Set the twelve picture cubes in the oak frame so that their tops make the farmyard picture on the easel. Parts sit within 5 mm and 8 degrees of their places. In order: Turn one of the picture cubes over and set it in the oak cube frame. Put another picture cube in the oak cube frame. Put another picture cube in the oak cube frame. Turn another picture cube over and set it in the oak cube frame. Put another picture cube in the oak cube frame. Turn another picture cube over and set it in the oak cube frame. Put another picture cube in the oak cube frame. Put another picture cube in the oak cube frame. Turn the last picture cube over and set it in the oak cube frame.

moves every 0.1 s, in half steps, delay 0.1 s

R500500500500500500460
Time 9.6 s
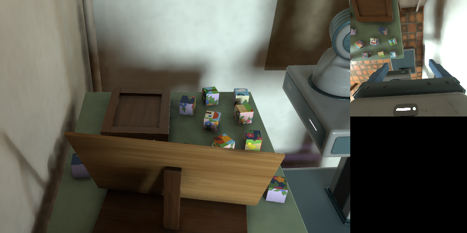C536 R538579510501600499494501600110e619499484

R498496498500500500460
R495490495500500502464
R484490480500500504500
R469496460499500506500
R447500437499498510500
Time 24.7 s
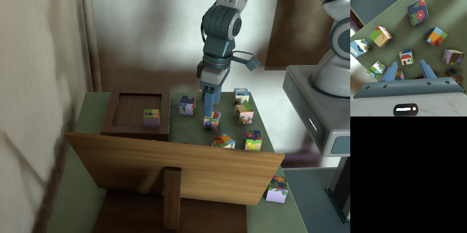C536 R529636450500600500467500406062e569517500

R502512500
hold
hold
hold
R500506502
R500514504
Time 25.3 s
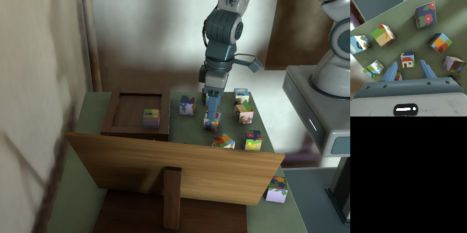C536 R530639450500600500474500403062e568518500

R500526504
R500534502
R500528500
R500518500
hold
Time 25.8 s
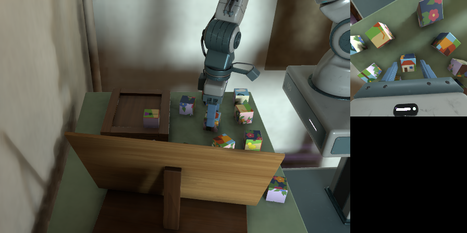C536 R530645450500600500474500404062e564521499

hold
hold
R500500500500500500460
R500500500500500500460
R500500500500500500460
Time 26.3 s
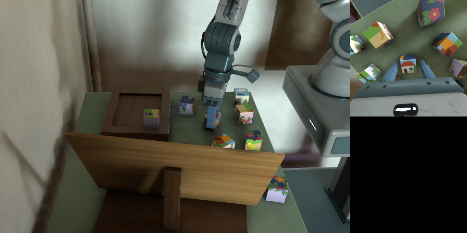C536 R530646450500600500474500403044e563522499

R500500500500500500490
R500494500500500500490
R500484500500500500490
R496462500500506500500
R490434499500516500500
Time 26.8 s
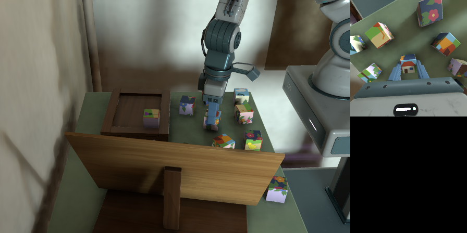C536 R530644450500600500473500404039e564521499

R480428500500534500500
R464444498500558500500
R452466494498578500500
R446486493498588500500
R442496493500592500500
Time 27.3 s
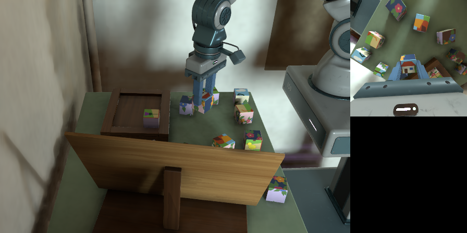C536 R521629449500600500430500429039e571515497

R440500493500594500500
R442500493500596502500
R442500495500596502500
R442498495500594502500
R442498493500594502500
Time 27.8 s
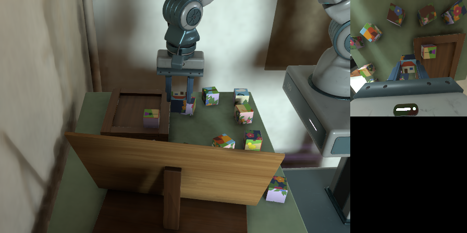C536 R505630448500600500401500512039e565519488

R442500493500594502500
R442500493498596500500
R442498495498596502500e473524475
R442498495500594502500
R446500493500588502500
